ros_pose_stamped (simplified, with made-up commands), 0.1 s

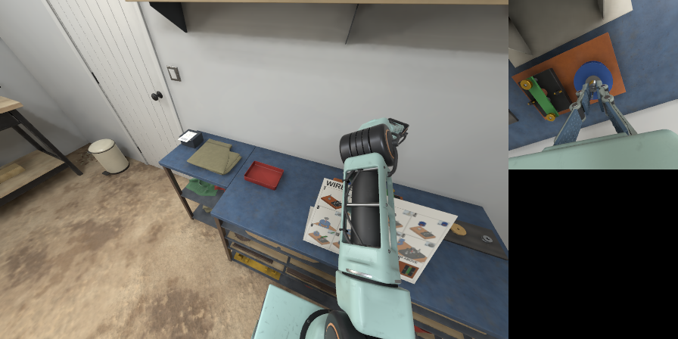R 674 -102 929, 0 0 -100, 15 99 0, 15. Base. Camera -5 165 1544, 65 26 -71, 37 -93 0
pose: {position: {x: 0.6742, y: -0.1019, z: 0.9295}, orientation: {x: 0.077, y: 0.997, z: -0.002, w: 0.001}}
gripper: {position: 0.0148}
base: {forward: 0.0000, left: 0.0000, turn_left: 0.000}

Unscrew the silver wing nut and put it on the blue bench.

pose: {position: {x: 0.6745, y: -0.1008, z: 0.9297}, orientation: {x: 0.046, y: 0.999, z: -0.002, w: 0.001}}
gripper: {position: 0.0011}
base: {forward: -0.0001, left: -0.0001, turn_left: 0.000}
